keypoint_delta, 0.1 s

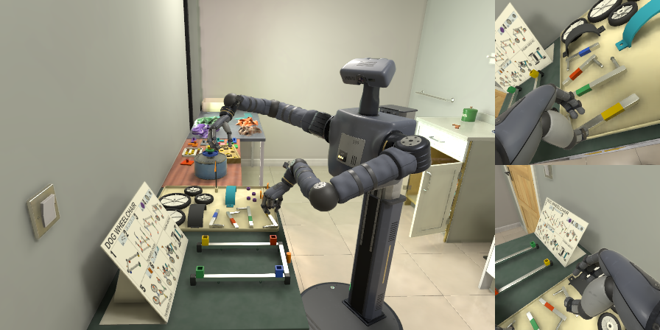R -96 396 1309, 27 87 -42, -84 0 -54, 41, tips 15 19 124, 21 74 126, 4 75 126, -12 75 122, -27 77 109. L 114 664 1243, 0 100 0, 97 0 25, 22, tips 15 -28 124, 24 -65 125, 6 -65 125, -10 -40 66, -22 -39 59. Base. Camera 1523, 0 35 94, 100 -1 0

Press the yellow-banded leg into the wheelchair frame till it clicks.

R500500500504500503497500498t500500500i500500500m500500500r500500500l500500500 L500502500t500500500i500500500m500500500r500500500l500500500 B500500500
